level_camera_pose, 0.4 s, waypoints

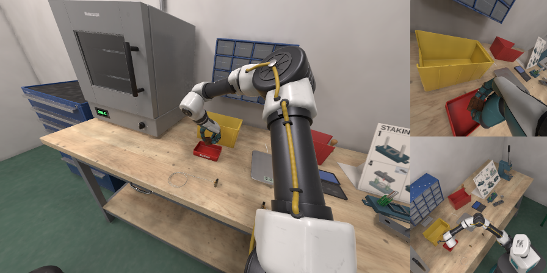R 49 366 567, -7 99 16, 94 1 33, 26, tips 15 29 124, 21 70 126, 4 70 125, -13 64 121, -28 65 109. Base. Head -48 27. Camera 456, 5 53 85, 100 -10 0
R512591392493599516594501533026t500500500i500500500m500500500r500500500l500500500 B500500500 E500500

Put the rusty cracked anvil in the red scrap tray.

R514593392496599512596500529012t503525491i500485496m500490496l500499500 E501500
